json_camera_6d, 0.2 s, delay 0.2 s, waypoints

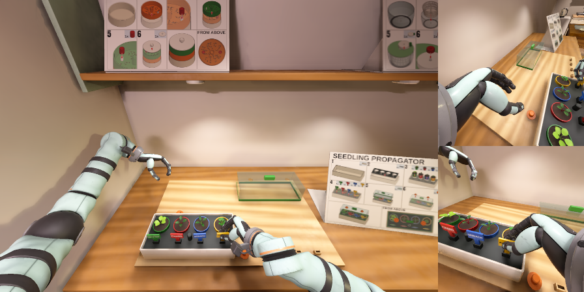R 13 282 471, -65 61 45, 8 -54 84, 0, tips 12 32 104, 18 44 105, 3 45 105. L -223 117 584, 44 90 -3, -64 29 -71, 32, tips 12 -17 104, 18 -61 105, 4 -62 105. Base. Camera 596, 0 -86 -51
{"right": {"position": [0.013, 0.282, 0.471], "rotation": [-0.754, -0.585, -0.298, 0.084, -0.536, 0.840], "gripper": 0.000, "thumb": [0.012, 0.032, 0.104], "index": [0.018, 0.044, 0.105], "middle": [0.003, 0.045, 0.105]}, "left": {"position": [-0.223, 0.117, 0.584], "rotation": [0.625, -0.335, -0.705, -0.641, 0.293, -0.709], "gripper": 0.032, "thumb": [0.012, -0.017, 0.104], "index": [0.018, -0.061, 0.105], "middle": [0.004, -0.062, 0.105]}, "base": [0.000, 0.000, 0.000]}

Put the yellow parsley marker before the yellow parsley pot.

{"right": {"position": [0.012, 0.285, 0.471], "rotation": [-0.754, -0.585, -0.298, 0.084, -0.536, 0.840], "gripper": 0.001, "thumb": [0.012, 0.039, 0.101], "index": [0.018, 0.038, 0.103], "middle": [0.004, 0.042, 0.103]}, "left": {"position": [-0.223, 0.117, 0.584], "rotation": [0.627, -0.336, -0.703, -0.637, 0.297, -0.711], "gripper": 0.032, "thumb": [0.012, -0.017, 0.104], "index": [0.018, -0.061, 0.105], "middle": [0.004, -0.061, 0.105]}, "base": [0.001, 0.001, 0.000]}
